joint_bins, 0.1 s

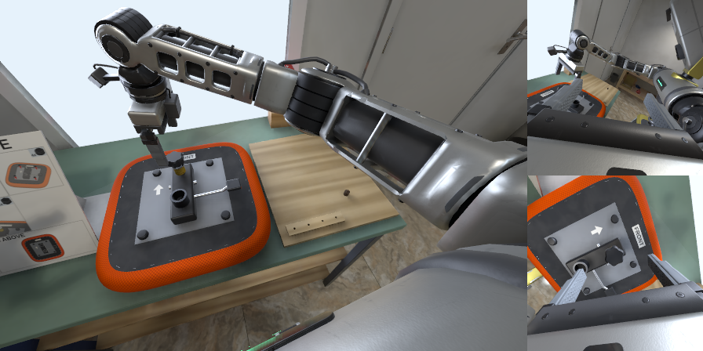R joints 79 0 -68 65 65 -97 166, 528 46 212, 14 8 -99, 95 -29 11, 110. L joints 2 44 48 122 -41 92 -24, 277 279 416, 21 -98 -7, -96 -22 17, 110. Torso joints 468. Base. Head -21 50. Camera 112 -28 517, 60 -23 -77, -36 -93 0

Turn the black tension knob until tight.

129 133 130 139 127 129 127 255 128 128 128 128 128 128 128 255 128 128 128 128 128 128
